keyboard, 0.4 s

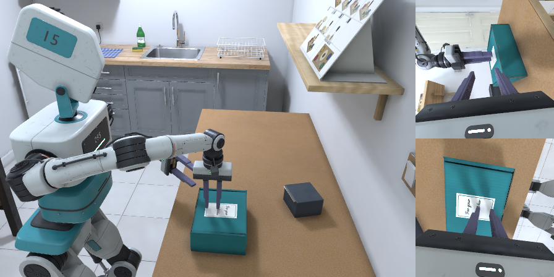R 20 767 951, 0 100 0, -99 0 10, 29. L -53 728 1068, 70 13 -70, -16 99 3, 60. Base. Camera 1673, 0 47 88, 100 0 0

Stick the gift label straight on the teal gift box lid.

R> d28 r2 w15 l1 z41 L> d4 r23 w45 z20
